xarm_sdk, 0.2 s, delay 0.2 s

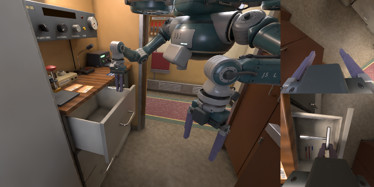R 366 -188 781, 0 0 -100, -71 71 0, 11. L 305 299 785, 0 0 -100, 0 -100 0, 80. Camera 598 451 1090, -45 -78 -44, -87 49 2
right.set_servo_cartesian([366.1, -187.9, 780.9, -180.0, 0.0, -134.8])
right.set_gripper_position(118)
left.set_servo_cartesian([304.8, 298.7, 785.0, 180.0, 0.0, 0.0])
left.set_gripper_position(850)

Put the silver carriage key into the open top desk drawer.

right.set_servo_cartesian([366.8, -188.3, 760.1, -179.9, -0.1, -134.9])
right.set_gripper_position(0)
left.set_servo_cartesian([304.6, 298.8, 763.8, 180.0, 0.0, 0.0])
